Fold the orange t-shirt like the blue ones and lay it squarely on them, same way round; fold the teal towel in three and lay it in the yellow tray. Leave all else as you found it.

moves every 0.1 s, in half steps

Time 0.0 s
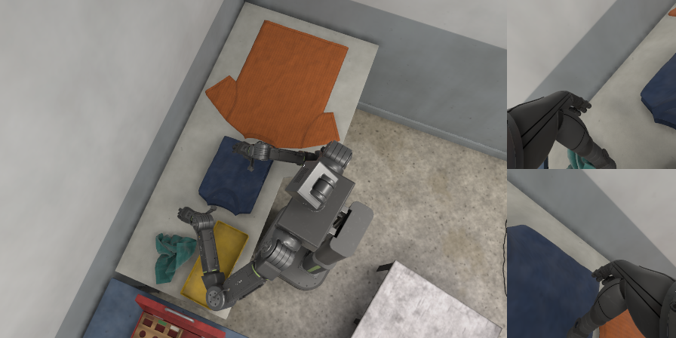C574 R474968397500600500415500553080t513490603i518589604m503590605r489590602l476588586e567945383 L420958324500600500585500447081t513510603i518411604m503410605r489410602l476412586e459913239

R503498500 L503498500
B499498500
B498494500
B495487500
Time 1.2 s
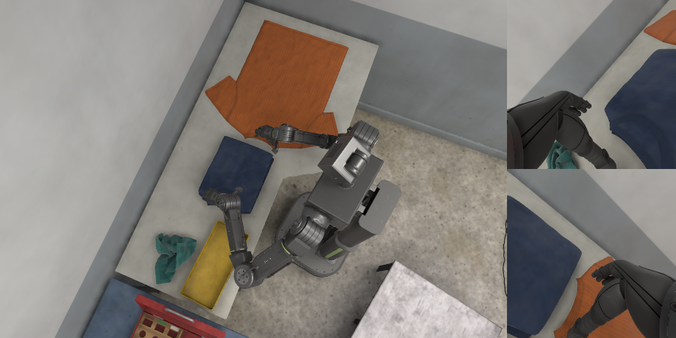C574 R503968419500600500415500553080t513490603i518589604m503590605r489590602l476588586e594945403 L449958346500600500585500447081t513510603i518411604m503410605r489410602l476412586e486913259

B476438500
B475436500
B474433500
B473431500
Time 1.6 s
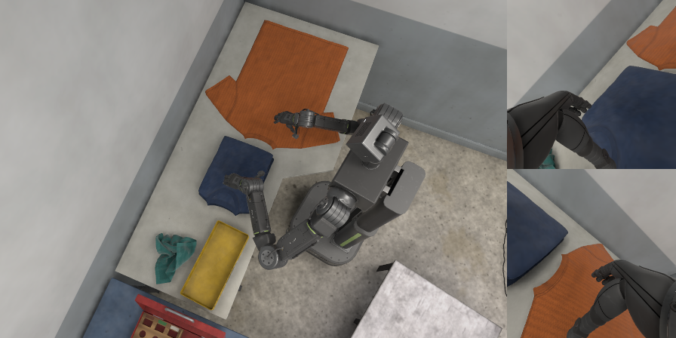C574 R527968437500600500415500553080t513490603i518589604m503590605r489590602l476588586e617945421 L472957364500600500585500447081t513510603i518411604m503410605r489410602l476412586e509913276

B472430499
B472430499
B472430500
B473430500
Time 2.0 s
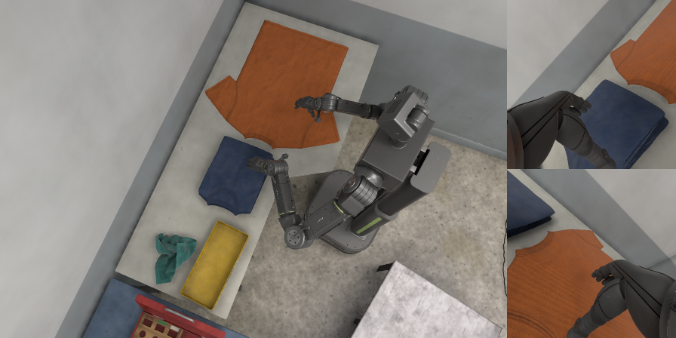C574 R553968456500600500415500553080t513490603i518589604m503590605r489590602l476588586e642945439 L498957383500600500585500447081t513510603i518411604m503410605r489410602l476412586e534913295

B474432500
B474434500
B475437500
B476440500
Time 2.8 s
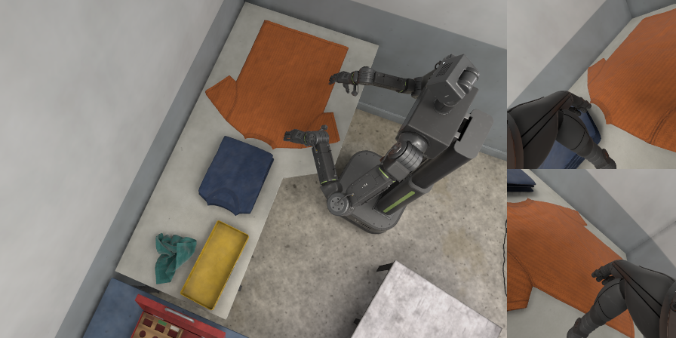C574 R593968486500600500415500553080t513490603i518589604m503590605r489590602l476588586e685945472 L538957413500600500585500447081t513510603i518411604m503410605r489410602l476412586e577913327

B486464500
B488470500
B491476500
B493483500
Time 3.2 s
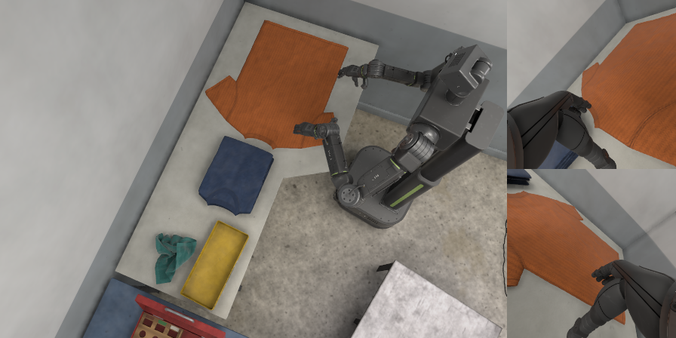C574 R605968496500600500415500553080t513490603i518589604m503590605r489590602l476588586e696945480 L550957423500600500585500447081t513510603i518411604m503410605r489410602l476412586e588913336

B496490500
hold
hold
hold
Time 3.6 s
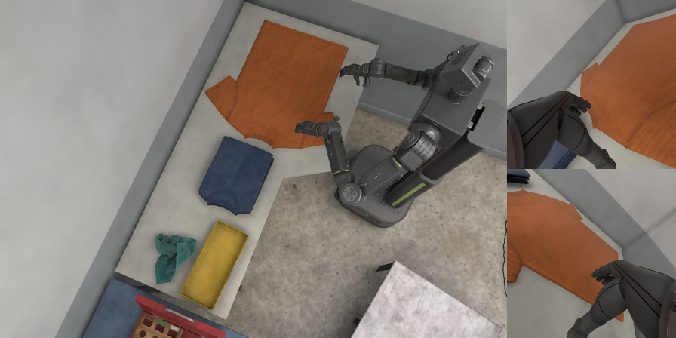C574 R606968496500600500415500553080t513490603i518589604m503590605r489590602l476588586e698945482 L551958423500600500585500447081t513510603i518411604m503410605r489410602l476412586e591913338

R502504499 L502504499
R506518501e500518500 L506516501e500518500
R506536501e500536500 L506534501e501538502
R503554500e500552500 L503554500e501554502
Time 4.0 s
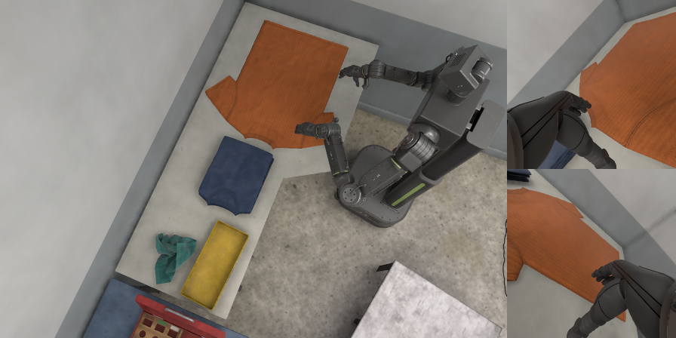C574 R606972496500600500415500553080t513490603i518589604m503590605r489590602l476588586e699947482 L551961423500600500585500447081t513510603i518411604m503410605r489410602l476412586e591915337

R500562500e500556500 L500562500e501560502
R500562500e500556500 L500562500e500558503
R503558500e500556500 L503558500e500556503
R503550500e498556501 L503550500e498554501
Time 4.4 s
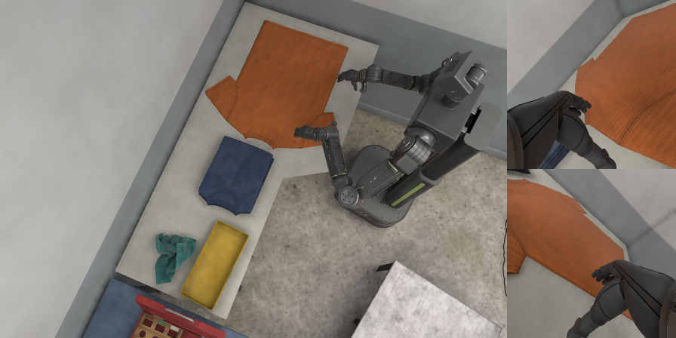C574 R606982496500600500415500553080t513490603i518589604m503590605r489590602l476588586e699956481 L551972423500600500585500447081t513510603i518411604m503410605r489410602l476412586e591925338

R503536500e496550501 L503534500e497546500
hold
R503506500
hold
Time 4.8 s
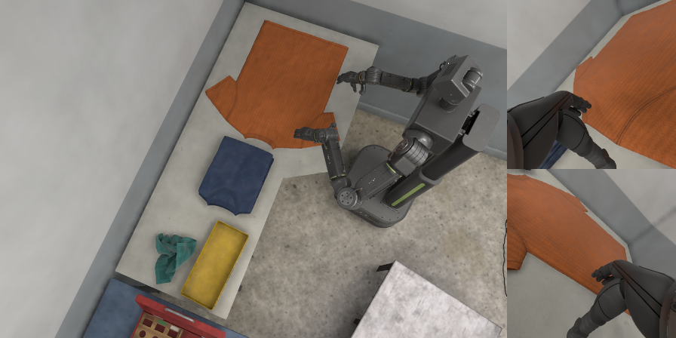C574 R606986496500600500415500553080t513490603i518589604m503590605r489590602l476588586e698963482 L551975423500600500585500447081t513510603i518411604m503410605r489410602l476412586e591930337

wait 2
L503500500
R501500502t500502501i500498501m500498500r500498500l500499501 Lt500498501i500502501m500502500r500502500l500501501
R502502512t500507501i500493501m500492500r500492500l500495503 L510504502t500493501i500507501m500508500r500508500l500505503
R501504526t500511501i500488501m500488500r500488500l500491504 L518508506t500489501i500512501m500512500r500512500l500509504
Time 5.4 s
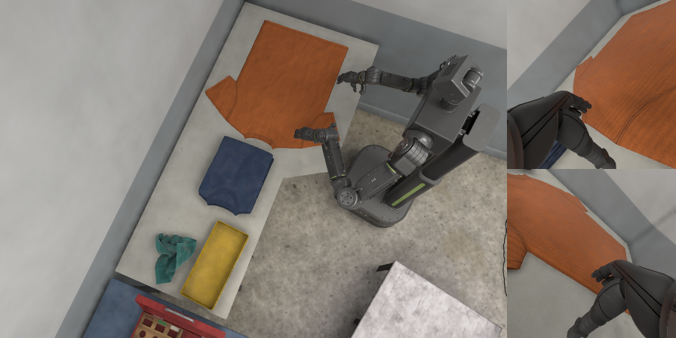C574 R606986497500600500415500553080t513492604i518586605m503587605r490587602l476586587e698962482 L551975423500600500585500447081t513508604i518414605m503413605r490413602l476414587e591930337

R503508547t500512500i500488500m500488500r500488500l501491504 L530516508t500488500i500512500m500512500r500512500l500509504
R501510564t500512500i500489500m500488500r500488500l501492503 L539522512t500488500i500511500m500512500r500512500l501508503
R503514578t500512500i500489500m500488500r500488500l500491502 L547526516500502500500t500488500i500511500m500512500r500512500l501509502
R504514586t500506500i500497500m500498500r500493500 L551528517t500494500i500503500m500502500r500507500
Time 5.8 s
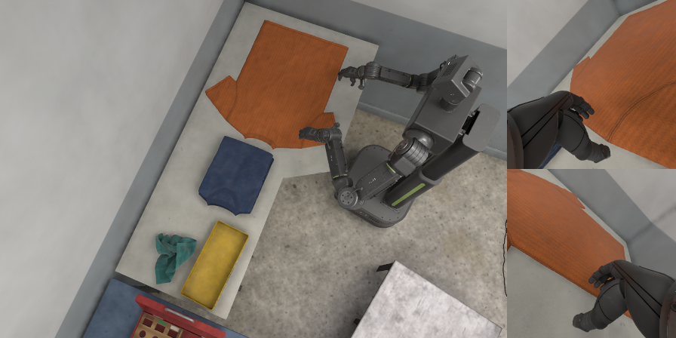C574 R605987506500600500415500553051t513507604i518571606m503571605r490571602l477575591e698961486 L556978425500600500585500447052t513493604i518429606m503429605r490429602l477425591e592933338

R503516588t501519498i500491499m500496499r500495500l500493500 L554530518t501481498i500509499m500504499r500505500l500507500
R503516591t500503500i500497500m500496500l500497500 L555532516500502500500t500497500i500503500m500504500
R502516590t500511499i500493500m500495500l500498500 L557532518t500489499i500507500m500505500r500502500
R502514592t499495500i500501500 L554530518t499505500i500499500
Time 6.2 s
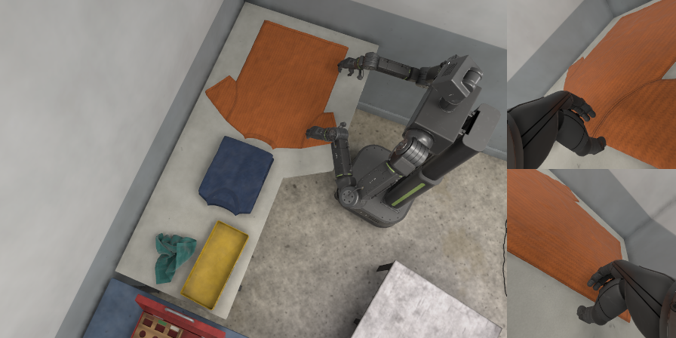C574 R605990520500600500415501552035t513517604i518565605m503566605r490567602l477569592e698959493 L565983428500600500584500446036t513483604i518435605m503434605r490433602l477432591e595937340

R503514591t500496500i500501500 L554530518i500499500
R503514591 L554530518500502500500t500506501
R502516590 L554532518
R502514590 L554532518
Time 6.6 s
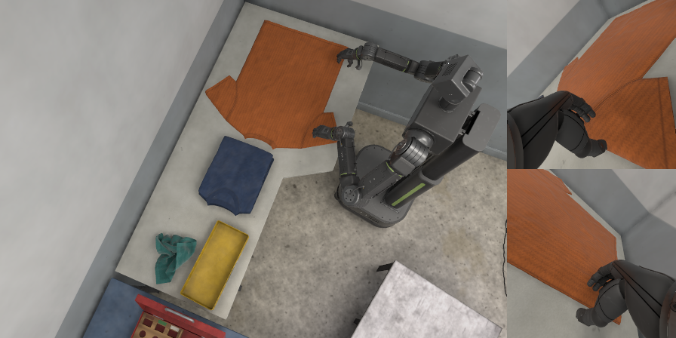C574 R605993533500600500415500552039t513514604i518565605m503566605r490566602l477568592e696955500 L572988431500600500584500446039t513486604i518435605m503434605r490434602l477432591e599942342

R502514590 L554532518500502500500
R502514590 L552530516
R502514587 L552530516
R501514582 L551528515
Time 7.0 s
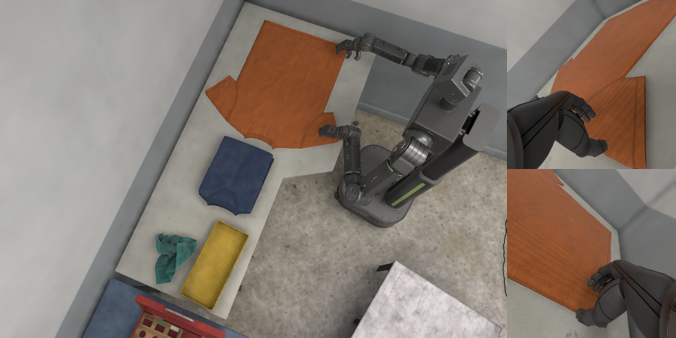C574 R605996550500600500415501552039t513514604i518565605m503566605r490566602l477568592e693952506 L582994434500600500584500445040t513487605i518435605m503434605r490434602l477432591e603947345

R501512570 L544524513e516518516
R501508554 L535520510500502500500
R501504533 L521512506
hold
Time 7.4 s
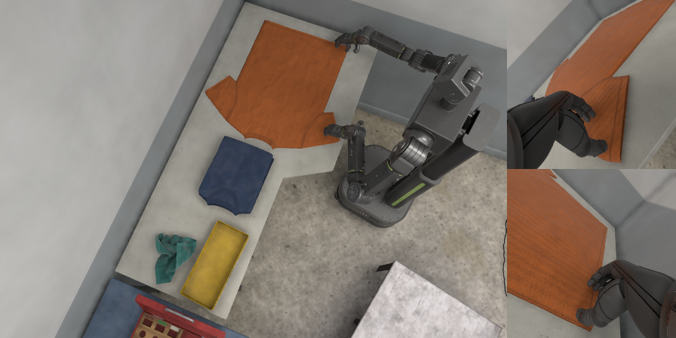C574 R605998560500600500415500553039t513514604i518565605m503566605r490566602l477568592e689948510 L588998436500600500583500445040t513487605i518435605m503434605r490434602l477432591e606949347

R501498504
hold
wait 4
R503498497 L503498497
hold
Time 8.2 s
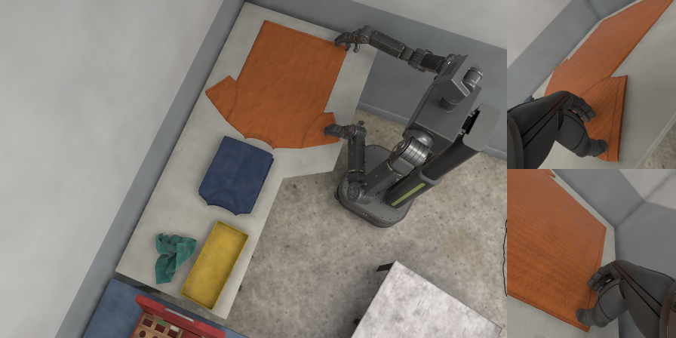C574 R605998561500600500415500553039t513514604i518565605m503566605r490566602l477568592e689948510 L588998436500600500583500444040t513487605i518435605m503434605r490434602l477432591e606949347

hold
hold
hold
R503506497 L500508497
R502514496 L502516496
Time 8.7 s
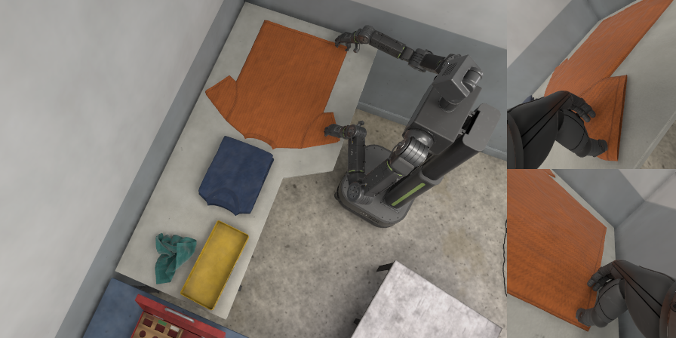C574 R606998561500600500415500553039t513514604i518565605m503566605r490566602l477568592e689948510 L588998436500600500583500444040t513487605i518435605m503434605r490434602l477432591e606949347

R503522495 L502524496
R502522493 L501524494501498502500
R502516496 L502518496
hold
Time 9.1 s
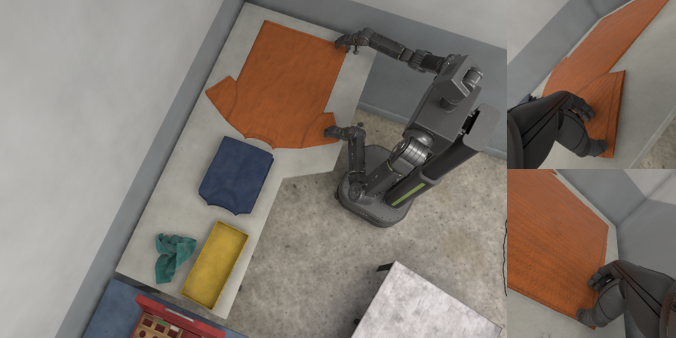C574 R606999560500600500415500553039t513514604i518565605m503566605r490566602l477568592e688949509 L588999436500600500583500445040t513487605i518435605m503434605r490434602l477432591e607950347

L502504499
hold
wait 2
R500500497 L500500497
R502502499
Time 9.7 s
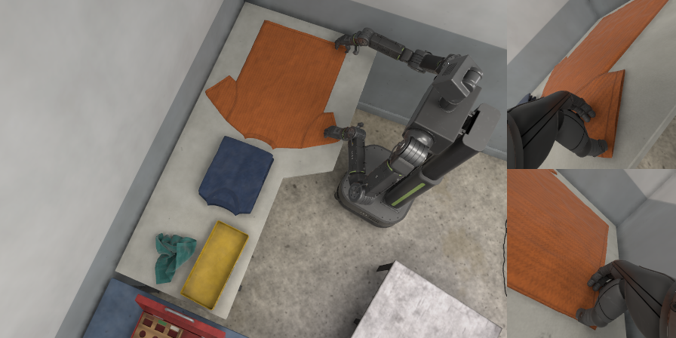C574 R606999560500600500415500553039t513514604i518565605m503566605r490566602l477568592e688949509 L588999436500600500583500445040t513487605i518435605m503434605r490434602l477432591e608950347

R502504499 L500502497
R502506499 L502504499
R502506499 L502506499
R502506499 L502506499
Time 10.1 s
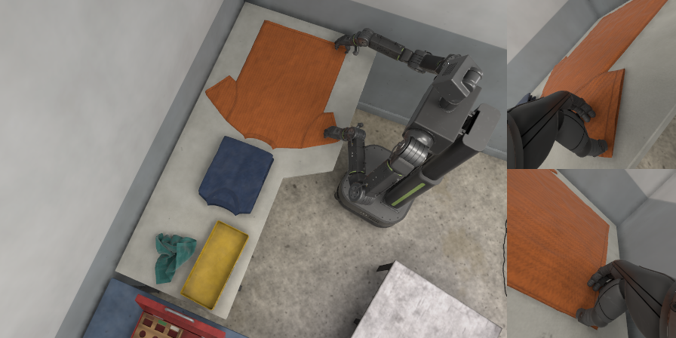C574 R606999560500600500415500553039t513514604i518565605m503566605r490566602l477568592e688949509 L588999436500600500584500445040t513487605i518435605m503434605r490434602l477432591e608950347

R502506499 L502506499
R500508497
L502504499
R502506499
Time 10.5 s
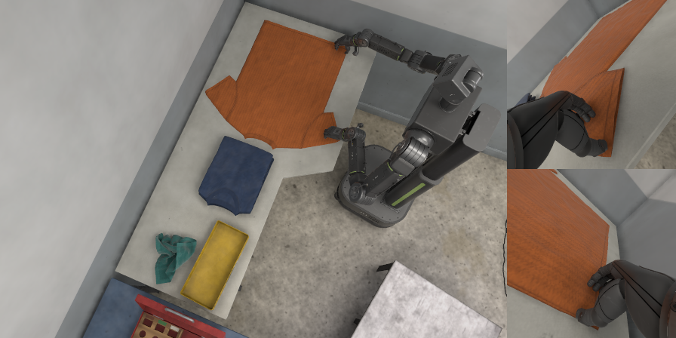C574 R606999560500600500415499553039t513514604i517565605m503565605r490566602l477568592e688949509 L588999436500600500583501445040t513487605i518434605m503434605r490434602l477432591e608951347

Lt500500499
hold
Rm500501501
R503504497t500499501
hold
Ri500501501
Rt500503500i500498500m500498500r500497500l500497500 Lt500497500i500503500m500502500r500503500l500504500
Rt500506500i500495500m500495500r500495500l500495500 Lt500495500i500505500m500505500r500505500l500507500
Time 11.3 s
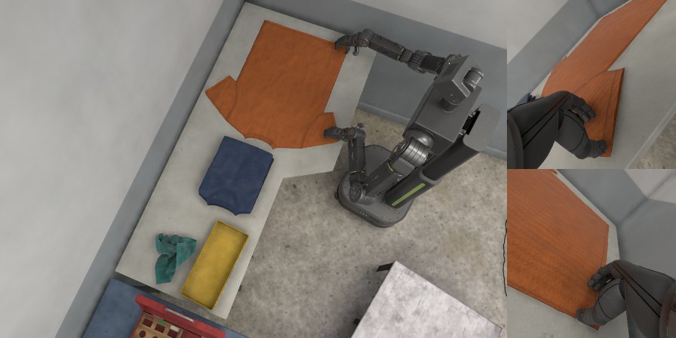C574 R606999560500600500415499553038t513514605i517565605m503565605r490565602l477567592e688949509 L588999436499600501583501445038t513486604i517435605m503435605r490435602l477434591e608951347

R502506499i500494500r500495500l500495500 L502504499t500495501r500505500
Rt500506500m500495500r500495500l500495500 Li500505500m500504500r500505500l500506500
Rt500506500i500494500m500495500r500495500l500495500 Lt500496500i500505500m500504500r500505500l500505500
Ri500494500m500495500r500495500l500495500 Lt500496500i500505500m500505500r500505500l500505500
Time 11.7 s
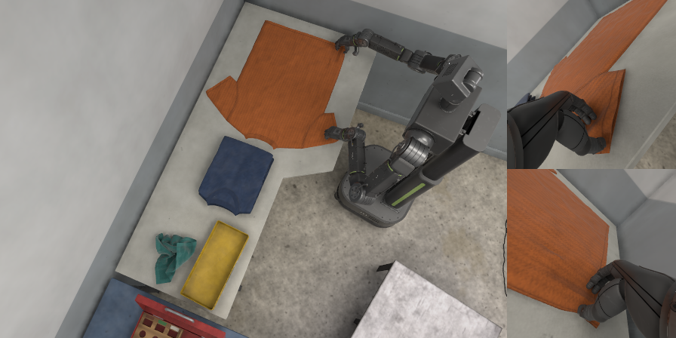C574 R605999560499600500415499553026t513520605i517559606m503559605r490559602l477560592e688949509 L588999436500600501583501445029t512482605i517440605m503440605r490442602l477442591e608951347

R503504497t500506500i500494500m500495500r500495500l500495500 Lt500495500i500505500r500505500l500505500
Rt500506499i500494499m500495500r500495500l500495500 Li500505500m500504500r500505500l500505500
R503506497t500506499i500494499m500495500r500494500l500495500 Lt500495500i500505500m500505500r500505500l500504500
Rt500506500i500494500m500495500r500494500l500495500 Lt500495500i500506500r500505500l500504500
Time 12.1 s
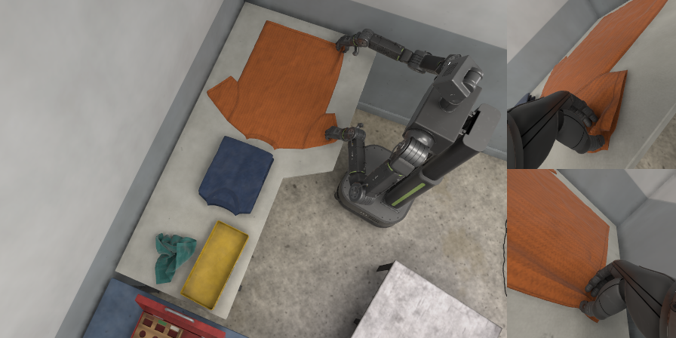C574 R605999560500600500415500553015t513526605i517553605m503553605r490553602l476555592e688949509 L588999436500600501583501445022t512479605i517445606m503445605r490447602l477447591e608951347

Rt500504500m500496500r500494500l500495500 Lt500494500i500506500m500505500r500505500l500504500
Rt500504500i500496500m500496500r500494500l500495500 Lt500494500i500506500m500505500r500505500l500504500
Rt500506500i500494500m500495500r500494500l500495500 L502504499t500494500i500507500m500505500r500505500l500504500
Rm500495500r500494500l501495500 Lt500494500i500507500m500505500r500506500l500504500
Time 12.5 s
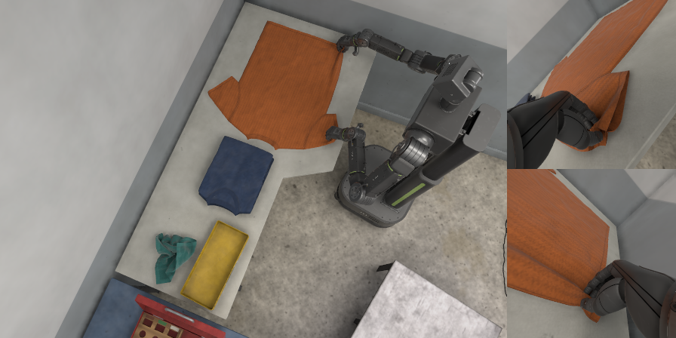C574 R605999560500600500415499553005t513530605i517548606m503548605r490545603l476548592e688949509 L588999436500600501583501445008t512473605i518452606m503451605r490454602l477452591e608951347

Rt500506500i500494500m500495500r500494500l501495500 Lt500494500i500507499m500505500r500506500l500504500
Rt500508499i500496499m500495500r500494499l500495500 Lt500494500i500508498m500505500r500506500l500504500
R504506499t500509499i500498499m500494500l500495500 Lt500493500i500507498m500505500r500505500l500505500
Rt500505499m500494500l500496500 Lt500492500m500505500l500505500
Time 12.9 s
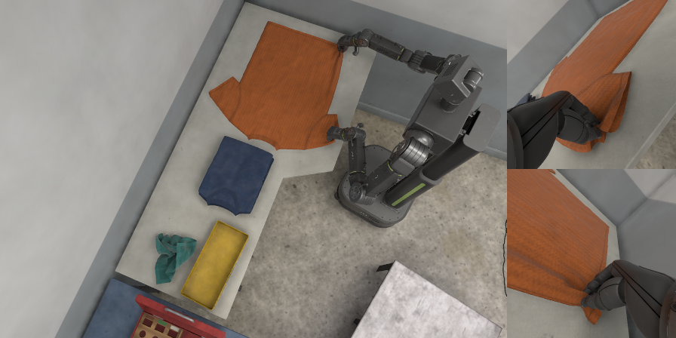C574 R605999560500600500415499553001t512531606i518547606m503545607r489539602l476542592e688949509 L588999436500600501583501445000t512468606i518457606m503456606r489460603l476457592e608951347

R503506500t501513496i500493498m501496498r500499500 Lt500495499m500506499
Rt503529487i499483494m501492495 Lt501494498i499503499m500503499
Rt506543475i498476489m501489493 L500504497t502476492i498513495m501507497
Rt507546470i497475486m501487492 Lt505461481i497520490m501511494
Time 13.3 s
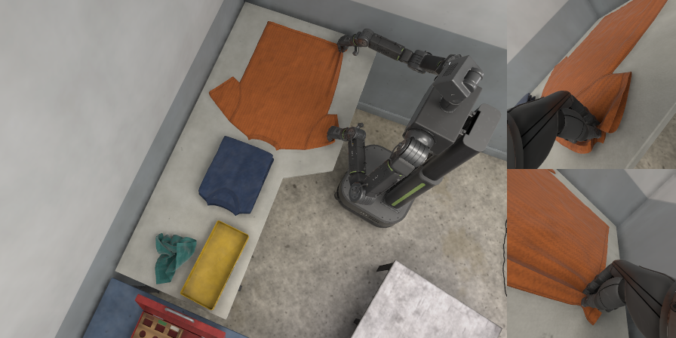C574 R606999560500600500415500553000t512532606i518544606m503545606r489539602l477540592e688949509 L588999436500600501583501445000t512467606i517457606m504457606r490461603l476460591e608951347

Rt507545471 Lt508452471i497526485m501514492
hold
Ri497476487
L500506500
R502504499
L499504498
hold
R502506499 L500504497
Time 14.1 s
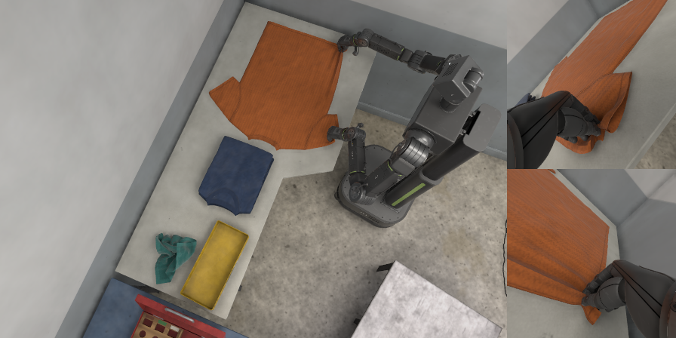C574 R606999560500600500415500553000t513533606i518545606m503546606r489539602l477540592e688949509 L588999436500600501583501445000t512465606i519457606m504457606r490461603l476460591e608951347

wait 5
R502504499 L502506499
hold
hold
R502506499 L500504497
hold
hold
hold
R502504499
L502506499
hold
hold
R507500496501500502500 L505500496
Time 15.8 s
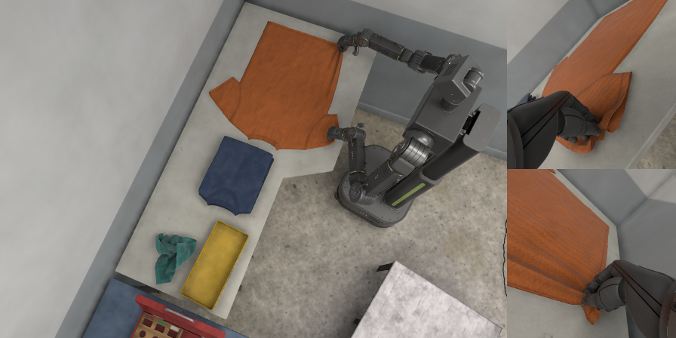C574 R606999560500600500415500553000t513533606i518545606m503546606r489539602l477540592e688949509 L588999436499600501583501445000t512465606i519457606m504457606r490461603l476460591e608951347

R512494495 L509494495501500502500
R519486492503500503500 L516486492501500504500
R525478490502500506500 L524478488502502506500
R531478487504500507500 L530478486504502507500
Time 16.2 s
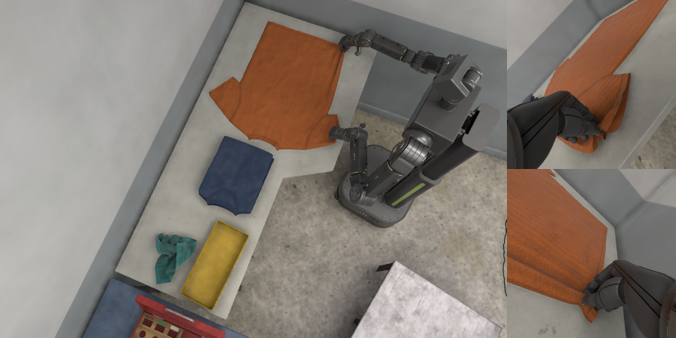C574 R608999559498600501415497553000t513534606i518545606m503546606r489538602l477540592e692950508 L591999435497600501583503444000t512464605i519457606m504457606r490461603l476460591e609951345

R534482485504500507500 L534480485505500506500
R534488485 L534486485505500506500
R534492485504500505500 L534492485505500506500
R535496486 L534494485504500507500
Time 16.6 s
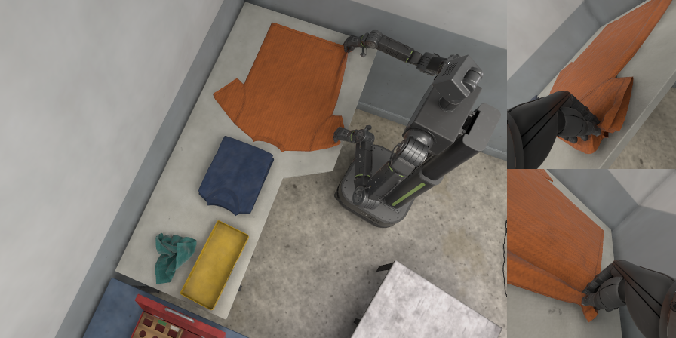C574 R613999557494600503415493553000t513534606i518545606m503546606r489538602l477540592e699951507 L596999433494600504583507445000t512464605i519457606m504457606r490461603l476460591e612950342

R537496485504500505500 L537496485504500507500
R537496485 L538494484505500506500
R538496484501498504500 L538496484504500505500
R538496484501500504500 L538494484505500506500
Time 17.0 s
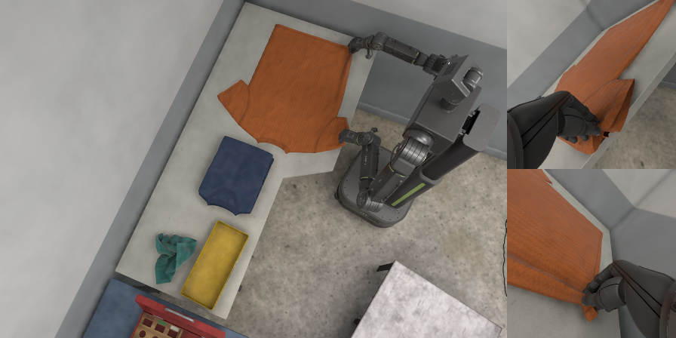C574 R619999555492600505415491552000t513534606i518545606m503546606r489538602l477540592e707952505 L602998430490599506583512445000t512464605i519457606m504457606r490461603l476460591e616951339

R538498484501500504500 L538496484
R540498482503500503500 L540496482505500506500e543504480
R540498482503500503500 L540496482505500506500e557506478
R541498481504500505500 L541498481504500507500e569508476
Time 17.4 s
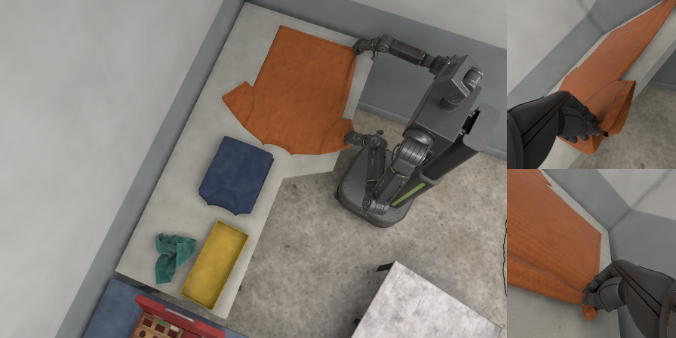C574 R626998552490599506415489552000t513534606i518545606m503546606r489538602l477540592e714952503 L608997428487599509582516445000t512464605i519457606m504457606r490461603l476460591e622951336

R541498481 L543498480504500507500e570506475
R543498483503500503500 L544498481504500507500e570502475
R543498483503500503500 L544498481505500506500e559498477
R543498483503500503500 L544498481505500506500
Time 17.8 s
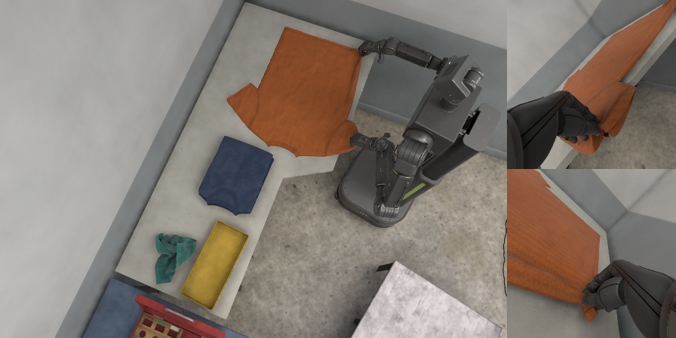C574 R632998550488599508416486552000t513534606i518545606m503546606r489538602l477540592e722951500 L615997425483598511581520445000t512464605i519457606m504457606r490461603l476460591e633952332

R544498481503500503500 L545498479505500506500
R544498481503500503500 L545498479504500507500
R541498481501500504500 L543500480
R536500483 L537500485504500505500
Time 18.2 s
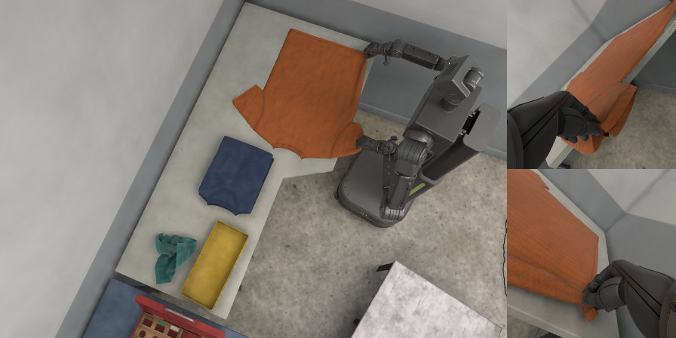C574 R639998547486599509416484552000t513534606i518545606m503546606r489538602l477540592e729950497 L622997422480597513581524446000t512464605i519457606m504457606r490461603l476460591e639950329

R528500487503500503500 L528500487503500503500
R518500493501500502500 L519500492
hold
hold
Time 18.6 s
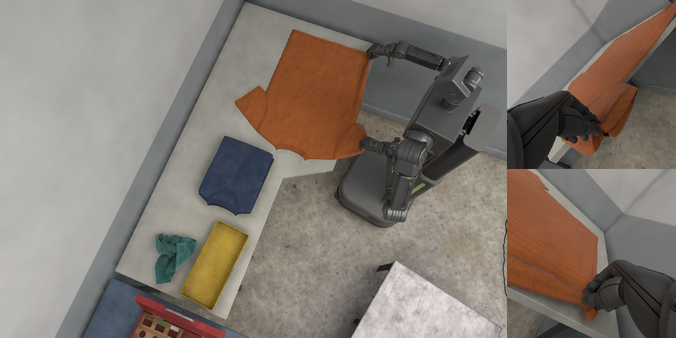C574 R642998546485598509416482552000t513534606i518545606m503546606r489538602l477540592e733949495 L625997421479597514580525446000t512464605i519457606m504457606r490461603l476460591e641950328

hold
hold
hold
R500498497
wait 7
L499498498
R499496498 L494492499501500502500
R496492501 L488482502503500503500
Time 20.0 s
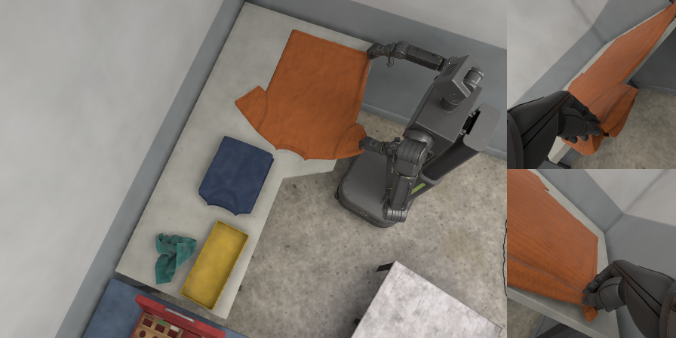C574 R642998546485598509416483552000t513534606i518545606m503546606r489538602l477540592e733949495 L625997421479597514580525446000t512464605i519457606m504457606r490461603l476460591e641950328

R491486502500500497500 L480470507e502498499
R490480503499500496500 L472458510504500505500e510500499
R487478503 L466452513504500505500
R484476506497500497500 L463448515505500506500
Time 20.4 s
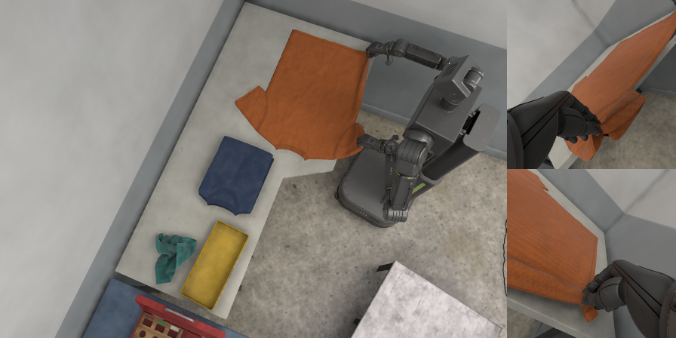C574 R641996546487599509416484552000t513534606i518545606m503546606r489538602l477540592e732949497 L621991423477596515580528446000t512464605i519457606m504457606r490461603l476460591e641950328

R482476507497500497500 L459446516505500506500e499506508
R481476508496500495500 L457448517e506508511
R478474508498500494500 L456448516504500505500e504510515
R476476509498500494500 L454450517e504512517
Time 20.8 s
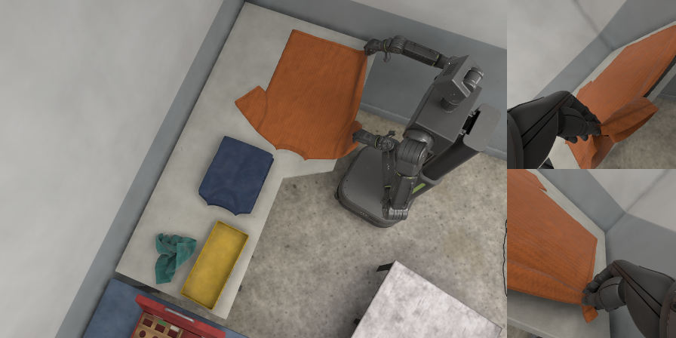C574 R638992548489599507416487552000t513534606i518545606m503546606r489538602l477540592e729949500 L614982426475595517579531447000t512464605i519457606m504457606r490461603l476460591e641951329

R474476509498500494500 L452450517e504516523
R474476509496500495500 L450452518503500503500e497518528
R472476510496500495500 L449454519e496520532
R472478510496500495500 L449456519503498503500e499522537
